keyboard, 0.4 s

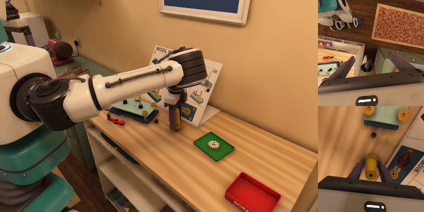R 56 588 761, 0 100 0, 48 0 88, 53. L -630 321 949, 0 100 0, -89 0 46, 128. Base. Camera 1454, -2 54 84, 100 3 0

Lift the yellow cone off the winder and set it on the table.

R> f11 s1 z14
